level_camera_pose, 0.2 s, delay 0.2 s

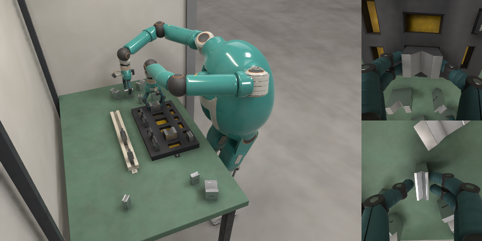R -320 877 1398, -1 100 0, -39 0 92, 26, tips 0 -22 145, 12 21 146, -12 21 147. L -154 871 1242, 0 100 0, -93 0 -37, 51, tips 0 34 145, 12 -34 146, -12 -34 147. Base. Camera 926, 0 62 78, 100 1 0
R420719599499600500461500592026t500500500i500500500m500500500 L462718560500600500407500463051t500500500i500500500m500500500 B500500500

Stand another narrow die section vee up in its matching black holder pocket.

R420720599499600500461500592015t500506500i500495500m500495500 L462718560500600500407500463052t500501500i500499500m500499500
